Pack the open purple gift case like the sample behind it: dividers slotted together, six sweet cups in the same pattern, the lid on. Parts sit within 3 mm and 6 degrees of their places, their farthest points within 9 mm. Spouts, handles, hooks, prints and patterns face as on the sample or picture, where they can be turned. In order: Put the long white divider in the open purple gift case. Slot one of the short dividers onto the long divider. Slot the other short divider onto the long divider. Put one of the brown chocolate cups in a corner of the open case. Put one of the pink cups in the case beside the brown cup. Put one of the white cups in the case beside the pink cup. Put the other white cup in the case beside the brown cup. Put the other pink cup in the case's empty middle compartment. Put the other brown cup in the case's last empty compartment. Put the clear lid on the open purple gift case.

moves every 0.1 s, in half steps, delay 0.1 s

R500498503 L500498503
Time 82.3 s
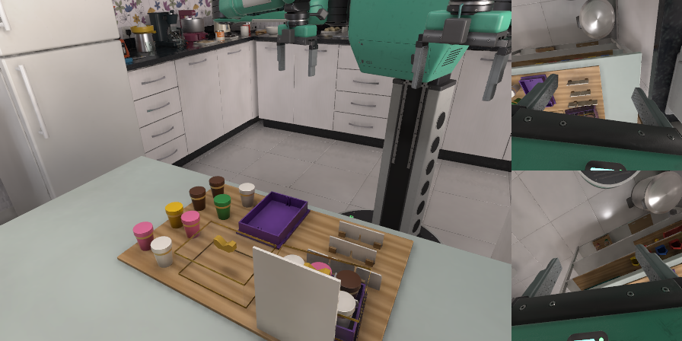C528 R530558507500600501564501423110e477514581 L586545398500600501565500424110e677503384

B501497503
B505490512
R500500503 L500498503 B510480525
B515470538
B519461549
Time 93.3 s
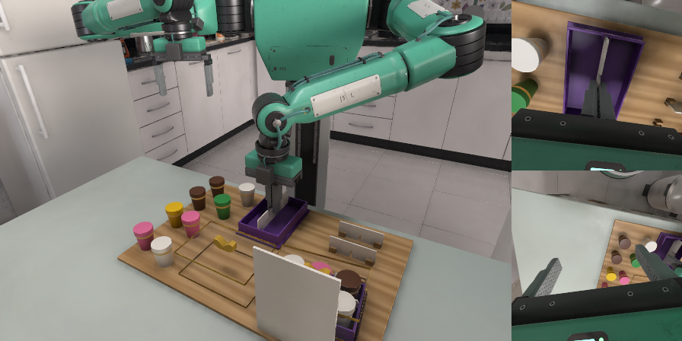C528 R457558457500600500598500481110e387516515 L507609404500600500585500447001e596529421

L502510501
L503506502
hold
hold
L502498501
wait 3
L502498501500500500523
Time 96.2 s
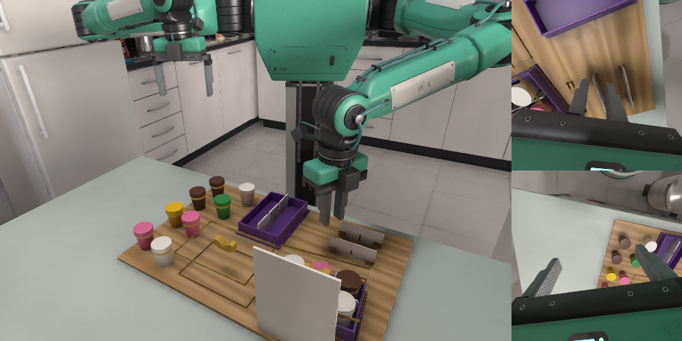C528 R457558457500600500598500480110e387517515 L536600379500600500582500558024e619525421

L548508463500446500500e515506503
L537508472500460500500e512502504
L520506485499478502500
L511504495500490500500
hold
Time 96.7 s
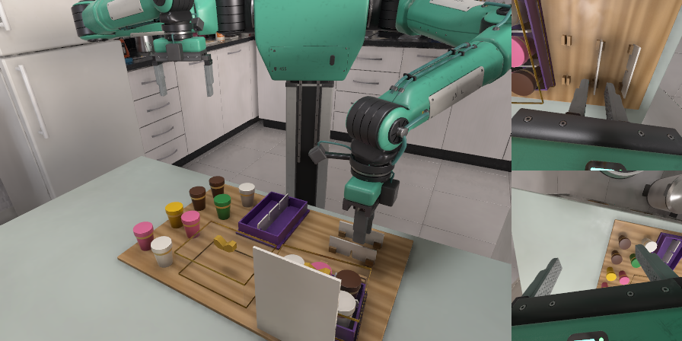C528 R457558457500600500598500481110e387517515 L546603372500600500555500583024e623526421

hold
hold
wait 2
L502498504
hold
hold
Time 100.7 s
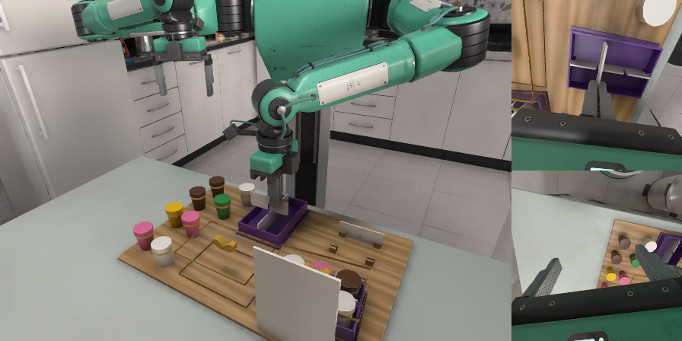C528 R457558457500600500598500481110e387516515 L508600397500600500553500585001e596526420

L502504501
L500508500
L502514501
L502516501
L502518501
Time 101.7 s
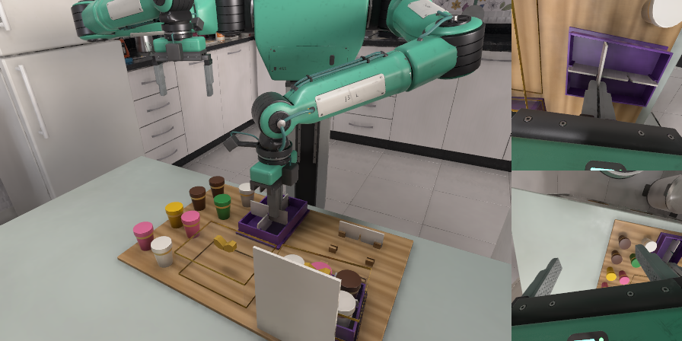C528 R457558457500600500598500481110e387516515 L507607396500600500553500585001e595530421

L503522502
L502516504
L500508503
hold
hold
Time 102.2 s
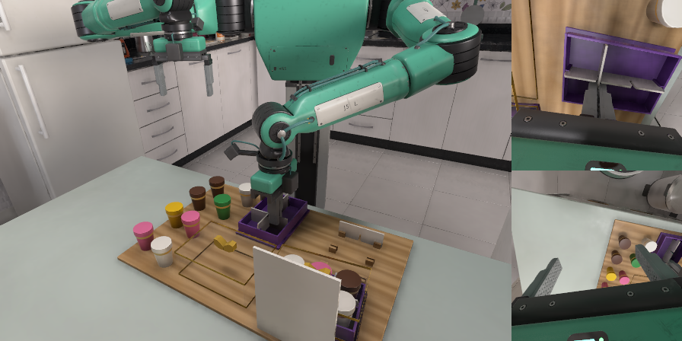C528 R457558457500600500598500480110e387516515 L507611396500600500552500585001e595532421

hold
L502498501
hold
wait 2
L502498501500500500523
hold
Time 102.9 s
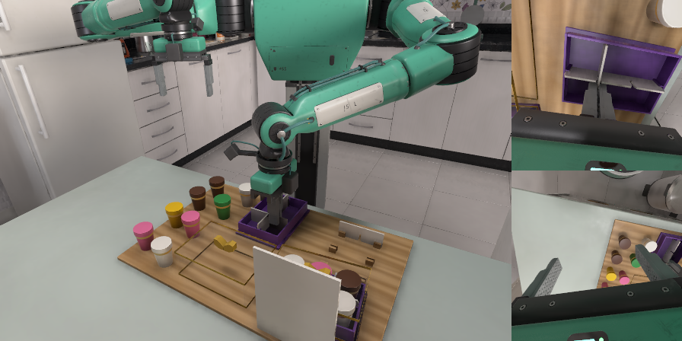C528 R457558457500600500598500480110e387516515 L507611396500600500553500585001e595532421

hold
hold
L503500502499500502500
L502502504
L503494502
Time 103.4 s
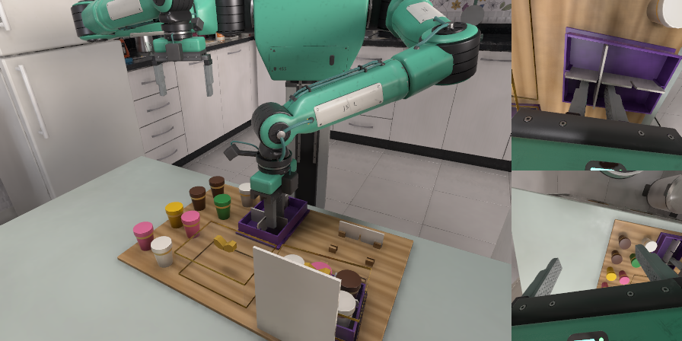C528 R457558457500600500598500481110e387516515 L507611396500600500553500585024e595533421

L507470500
L527448493
L570446481498502499500
L607458471e591470493
L625474466500502500500e608474501
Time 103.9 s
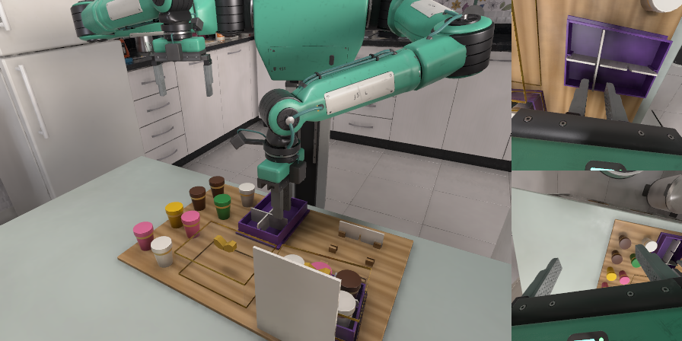C528 R457558457500600500598500481110e387516515 L513603395500600500553500585024e602528420

L629488464e607484508
L628502466e603496514
L618508469501502498500e584502516
L593512476e567502516
L563512484500502500500
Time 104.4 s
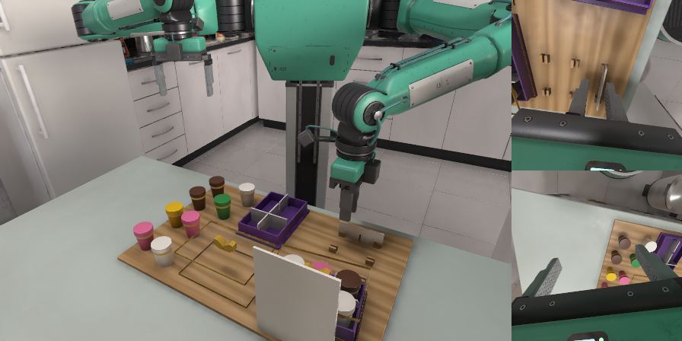C528 R457558457500600500598500480110e387516515 L548601385500600500555500584024e632524423

L529508494
L507498497
hold
hold
L502510501500498500492
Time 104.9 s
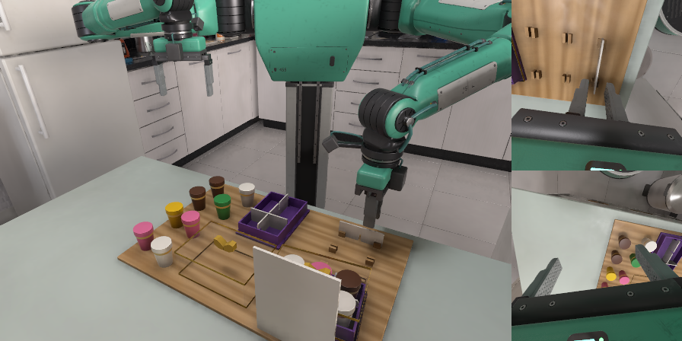C528 R457558457500600500598500480110e387517515 L553603383500600500555500583024e635525424

L502524501500496500500
L502536504
L502538504500498500500
L500530503
L502518501
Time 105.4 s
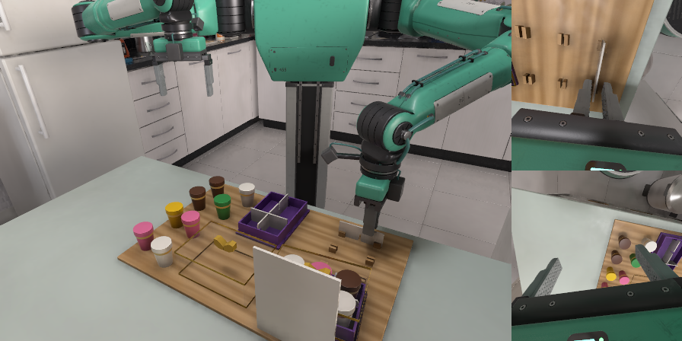C528 R457558456500600500598500481110e387517515 L554610383500600500553500585016e634529424

L502508501
hold
hold
hold
L502498501500500500484
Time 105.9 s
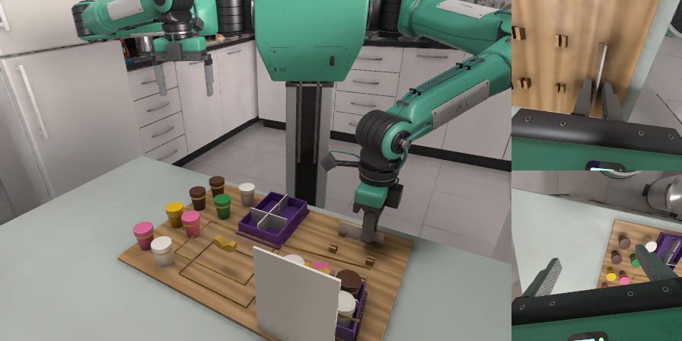C528 R457558457500600500598500481110e387517515 L553612383500600500553500585016e633530424

hold
hold
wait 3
L499484504
L495460507
L473442517e489470495
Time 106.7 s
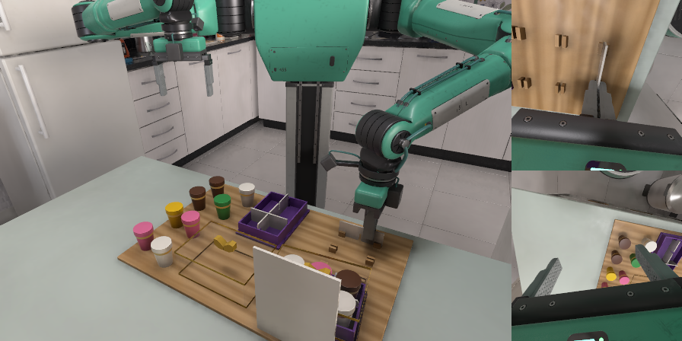C528 R457558456500600500598500480110e387517515 L553612383500600500553500585001e633530424

L438438539e462470488
L409448555e440476484
L395466565
L392482565
L389496566
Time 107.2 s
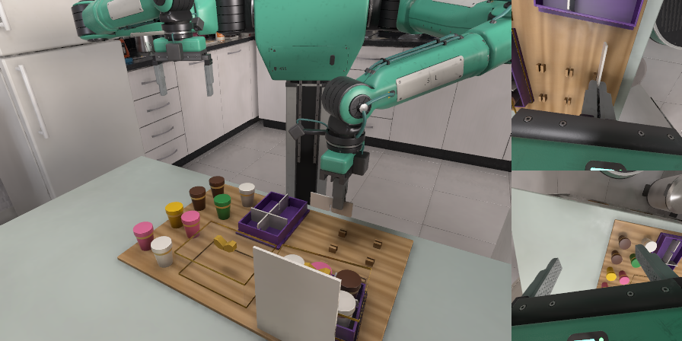C528 R457558457500600500598500480110e387516515 L536599393500600500553500585001e623523421

L404506559e413510494
L426510545e430510499
L455508529499498502500e456506500
L482504514
hold
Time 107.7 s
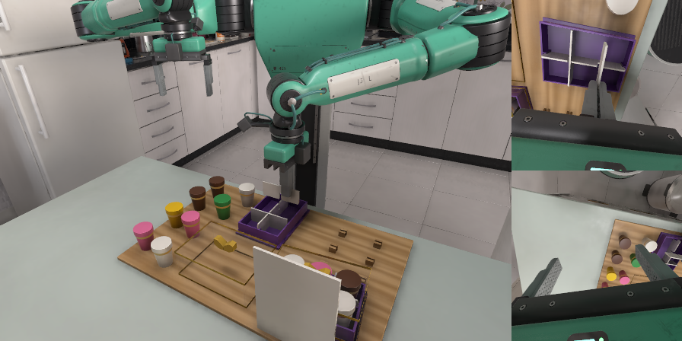C528 R457558457500600500598500481110e387517515 L513600406500600500553500585001e604526420

hold
hold
hold
L502504501
L504510501
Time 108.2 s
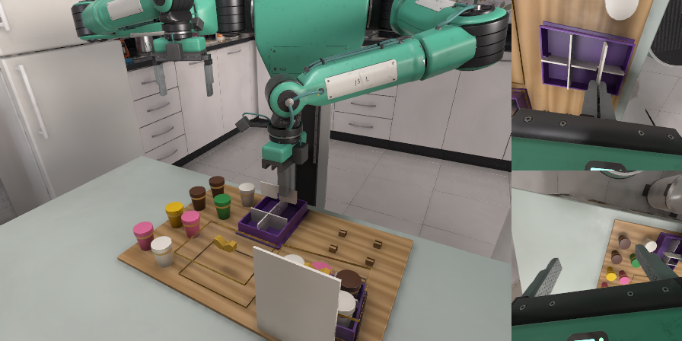C528 R457558457500600500598500480110e387517515 L513600406500600500553500585001e604526420

L504514501
L504516501
L502518501
L502518501
L502518501
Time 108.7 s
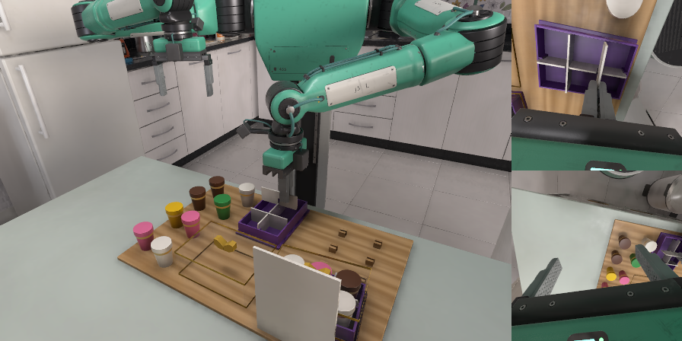C528 R457558457500600500598500480110e387517515 L513605406500600500553500585001e604528420

L503520502
L503524502
L503524502
L500522503
L500516503
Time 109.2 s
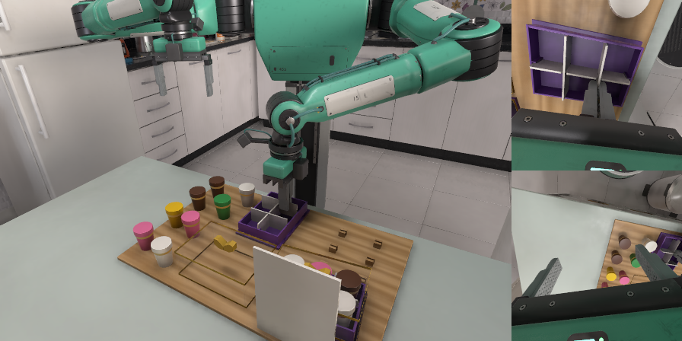C528 R457558457500600500598500480110e387517515 L514610406500600500552500585001e603532421

hold
L503506502
hold
hold
L502498501
hold
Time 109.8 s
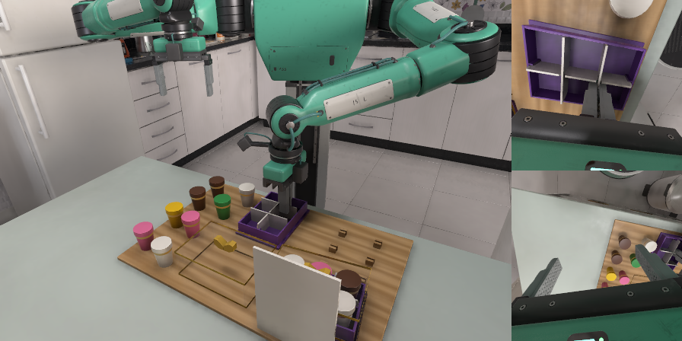C528 R457558457500600500598500480110e387517515 L513611406500600500553500585001e603532421

hold
hold
R503498502500500500460 L502498501499500502540
R503498502500500500460 L502498501500500500540
R503498502500500500460 L502500501500500500529
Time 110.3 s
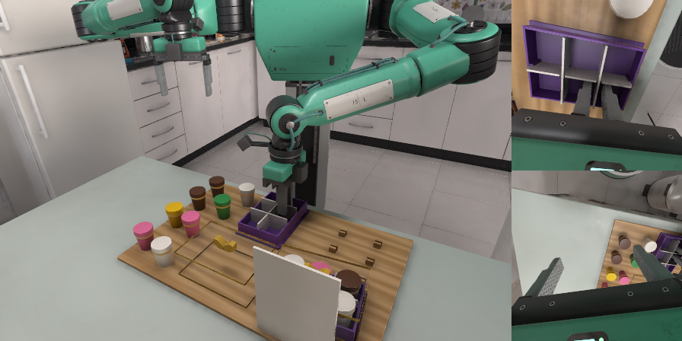C528 R457558457500600500598500480082e387517515 L513611406500600500553500585038e603532421

R502498501500500500466 L502498501
hold
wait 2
L503500502
L503502502
R510512493 L503486502500502500500
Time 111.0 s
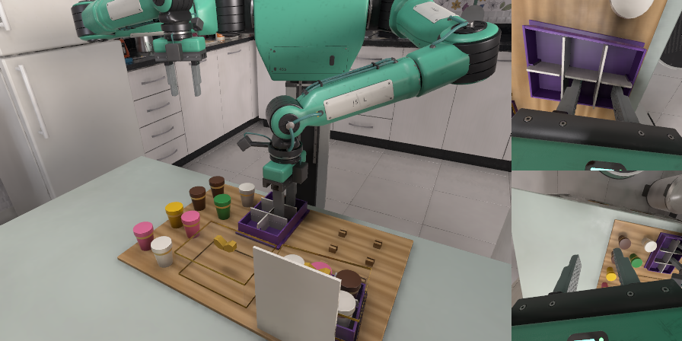C528 R457558456500600500598500480048e387517515 L513611406500600500553500585045e603532421

R521532478500502500500 L506460502500504500500
R532558459500504500500 L522428496500514500500
R541578446499506502500 L547406492500526500500e548446495
R547592440499508502500 L574404486500532500500e570442498
R547598440498508499500 L590414483500534500500e585448504
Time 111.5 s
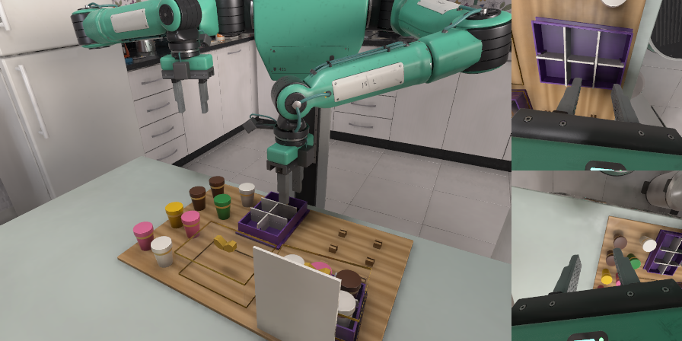C528 R464571447500600501597500477048e392523501 L520596405500600499563501577045e613522420

R541604446498506499500 L604432481501536498500e597464513
R535608454498506499500 L610444480501536498500e600472518
R527596465497506500500 L616456479501536498500e599480524
R518574478497506500500 L621466478501536498500e603482532
R509546491 L624478478500536500500e601488538
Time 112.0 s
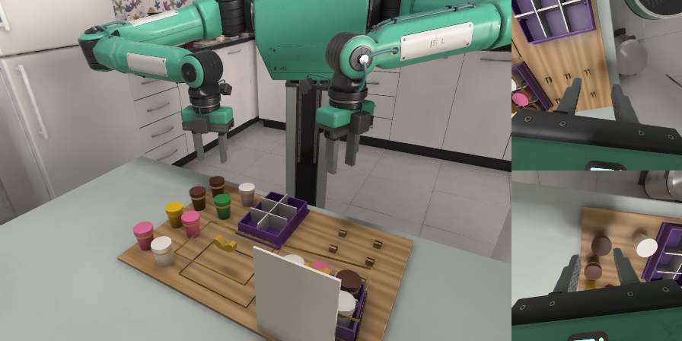C528 R472596436500600500596500472048e399533492 L544581400500600500583500556045e634515424

L622482477500536500500
L622488477501536498500
L621496478501534498500
L604504481501530498500
L579508485500524500500e548502532
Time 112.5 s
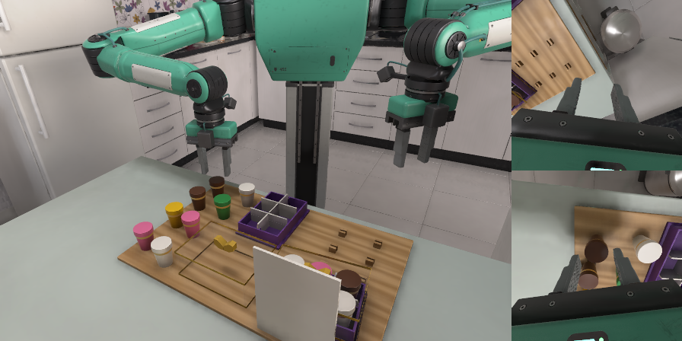C528 R473601434500600500596500471048e400536491 L576578394500600500596500527045e660514436

L545506493498514499500
R499500502 L518502498
hold
hold
hold
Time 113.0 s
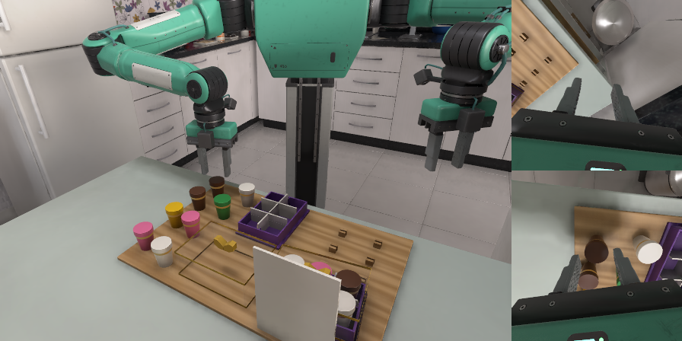C528 R473602434500600500596500471048e400535491 L587579392500600499599500516045e667514441

hold
hold
L498498503
R499498502
hold
hold
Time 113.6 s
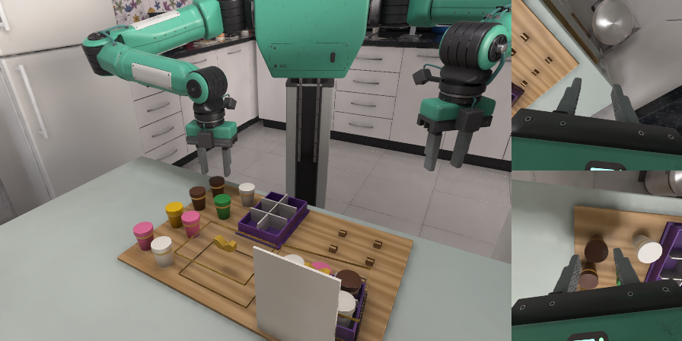C528 R473602434500600500596500471048e400535491 L587579392500600499599500516045e667514441

R500512503e502516497 Le497510498
R499526502
R499532502
R500524500500500500500 L500494500
R502518504
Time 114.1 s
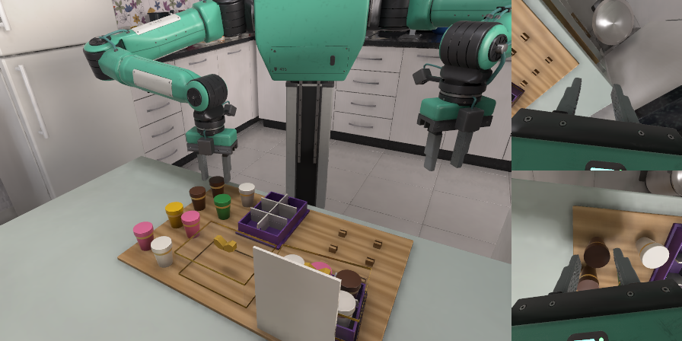C528 R473607434500600500596500471048e401539491 L587579392500600499599500516045e667515441

R500506503
hold
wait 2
R499498502500500500487
hold
hold
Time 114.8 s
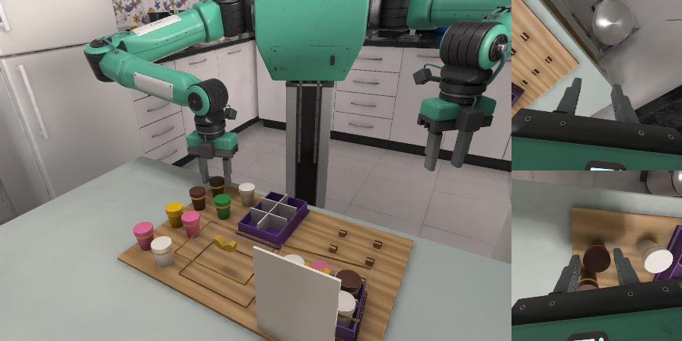C528 R473608434500600500596500471045e401539491 L587579392500600499599500516045e667515441

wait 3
R500494503
R503474500
R507450493
R526434470
R548430443
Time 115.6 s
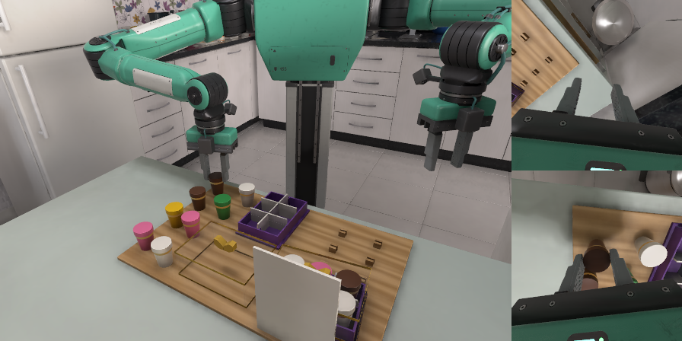C528 R474602433500600500596500471038e402536488 L587579392500600499599500516045e667515441

R564442420
R571458411
R573474407
R573484407
R572494406
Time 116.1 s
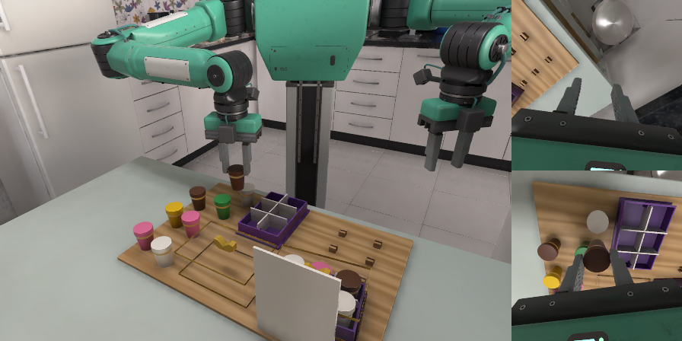C528 R491591411500600501596500471038e421533467 L587579392500600499599500516045e667515441

R571500408
R558508426
R542510449
R519508474
hold
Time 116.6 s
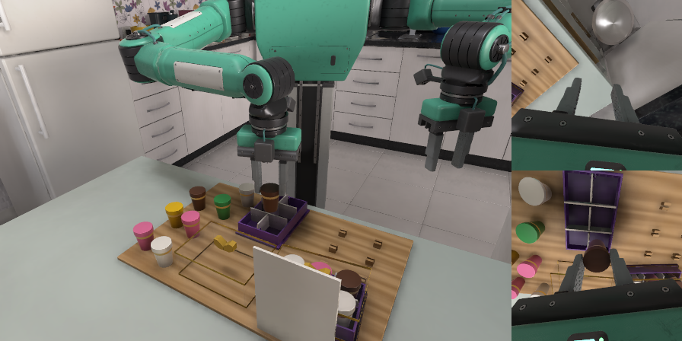C528 R506592392500600501596500471038e438533456 L588579391500600499599500516045e667515441

hold
R499498502
hold
R500500503
R497512505
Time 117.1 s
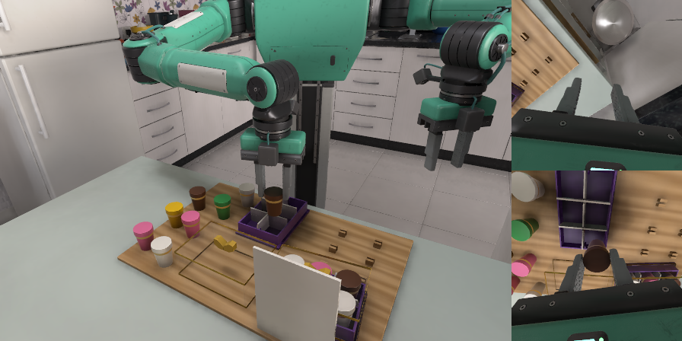C528 R506592391500600500596500471038e439534455 L587579392500600499599500516045e667515441

R494526505
R494542505500502500500
R495550504
R498548503
R498540503
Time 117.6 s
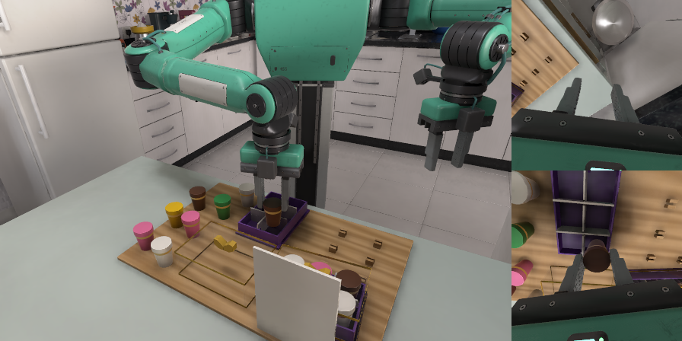C528 R506602391500600500595500470038e439539456 L587579392500600499599500516045e667515441

R498526503
R498514503
hold
R499500502
hold
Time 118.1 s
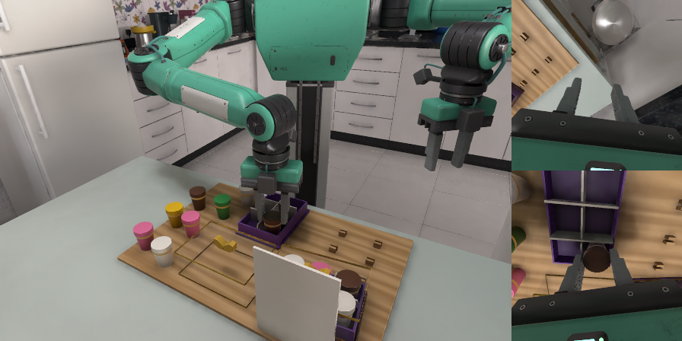C528 R506607392500600500595500470038e440541456 L587579392500600499599500516045e667515441

hold
R499500502500500500507
hold
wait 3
R498496503
R498492503
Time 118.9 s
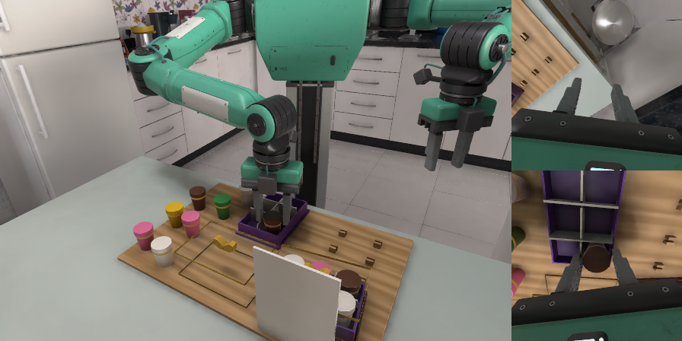C528 R506607392500600500595500470045e440541456 L587579392500600499599500516045e667515441

R493476503500498500500
R482460504500494500500
R446456510500486500500
R409462514498480499500
R384478515500476500500
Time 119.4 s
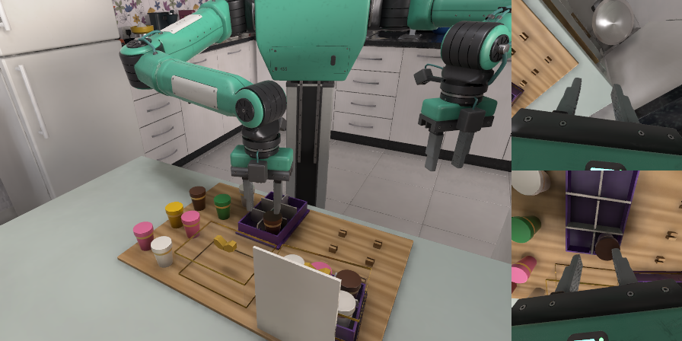C528 R495599393500600500598500479045e431536460 L588579392500600499599500516045e667515441

R381490516500474500500
R382502517500474500500
R388508516500474500500
R409512514500478500500
R434512510500484500500
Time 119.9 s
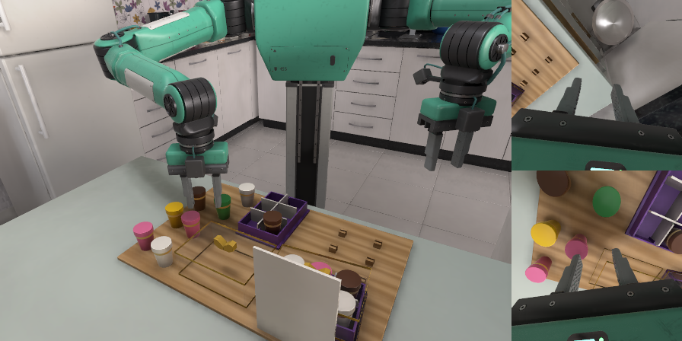C528 R469599396500600500600500499045e416534471 L587579392500600499599500516045e667515441

R465508507
hold
hold
hold
R502514501500500500504
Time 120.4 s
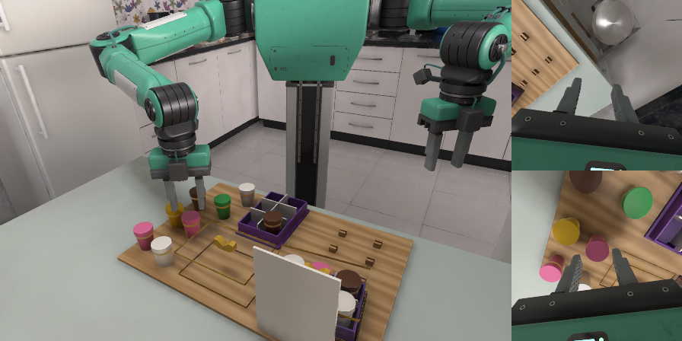C528 R462601397500600500600500504045e412534475 L587579392500600499599500516045e667515441

R502530501
R500538503
R500532503
R500518503
hold
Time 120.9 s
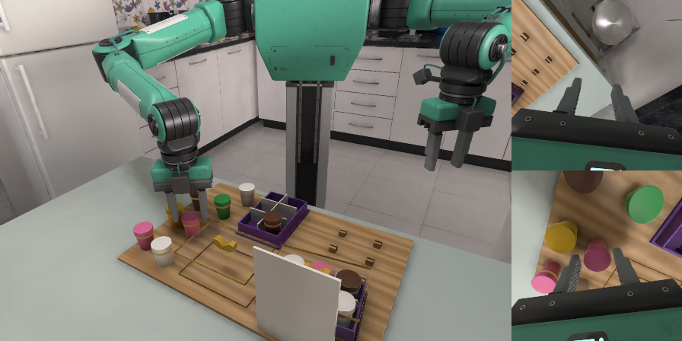C528 R463609397501600500600499504049e413538475 L587579392500600499599500516045e667515441

hold
R500498503499500502486
hold
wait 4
R500494500
R502476501
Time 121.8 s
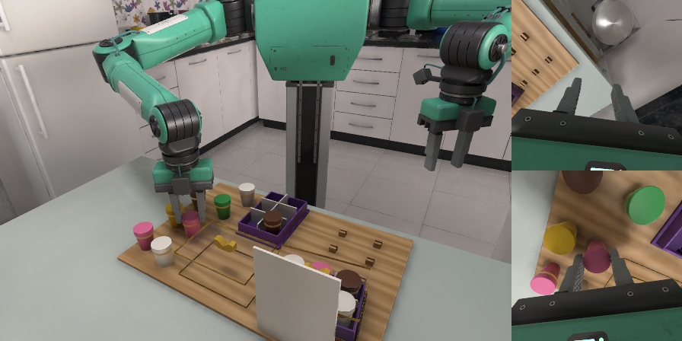C528 R463609397500600500600500505038e413538474 L587579392500600499599500516045e667515441

R508454503
R535436506500502500500
R567428509501504498500
R593438510501506498500
R602458512502506501500
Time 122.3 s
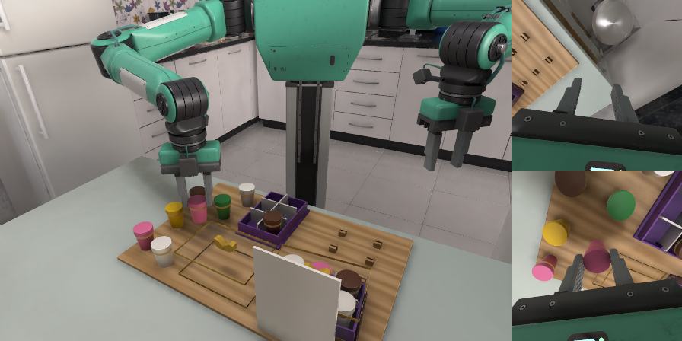C528 R472595398500600500600500503038e416532470 L587579392500600499599500516045e667515441

R610476512502506501500
R611484513500506500500
R611494513
R607500512498504499500
R588508511
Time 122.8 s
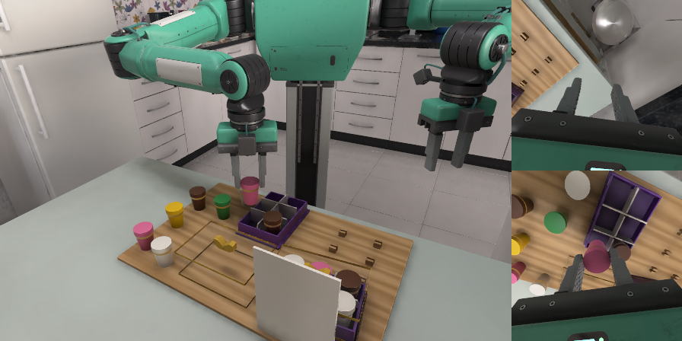C528 R498591400499600500600501498038e428532461 L587579392500600499599500516045e667515441

R563510508498504499500
R533506506
hold
R498498503501500498500
hold
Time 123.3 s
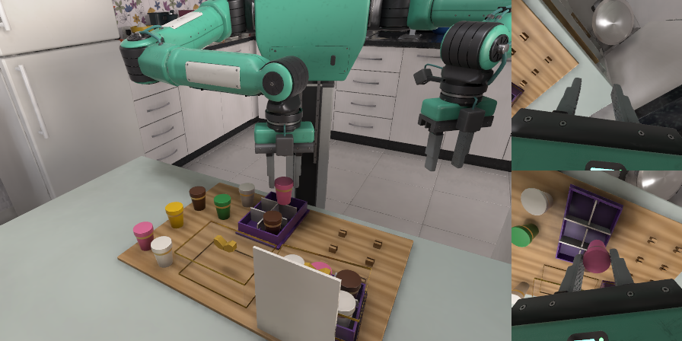C528 R512593401500600500600500496038e437534456 L587579392500600499599500516045e667515441

hold
hold
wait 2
R496500502
hold
hold
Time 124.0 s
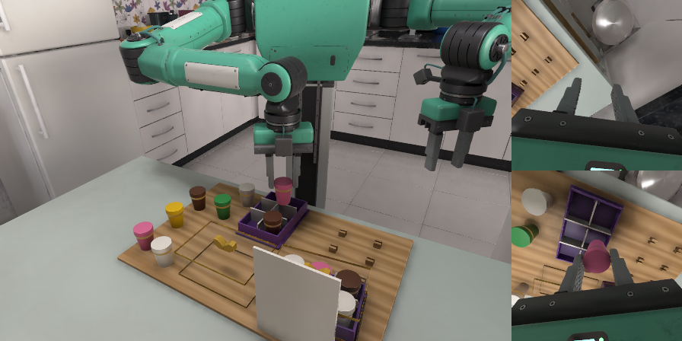C528 R512593401500600500600500496038e437534456 L587579392500600499599500516045e667515441

hold
R499510502
R498526503
R499542504
R499548502
R499546502
